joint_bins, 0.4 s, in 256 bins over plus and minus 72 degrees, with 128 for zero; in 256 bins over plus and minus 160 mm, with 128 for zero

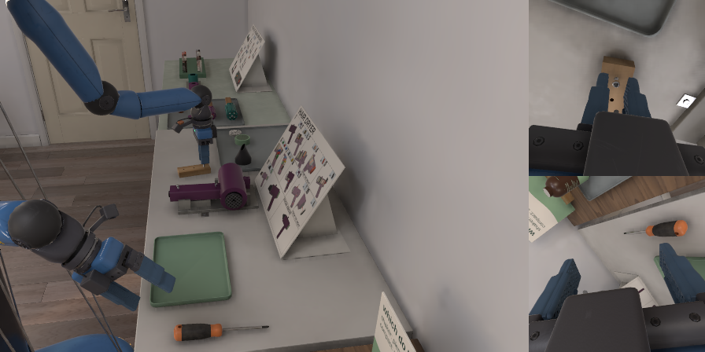R joints 29 -9 119 27 -75 71, 485 -328 214, 68 13 -72, -73 21 -65, 94. L joints 38 19 67 0 -86 -18, 445 503 51, 0 0 -100, 35 -94 0, 21. Torso joints 843. Base. Camera 711 -944 802, -3 87 -49, 100 4 1

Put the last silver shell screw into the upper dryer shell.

128 128 128 128 128 128 255 128 128 124 128 131 128 56 128 128 128 128
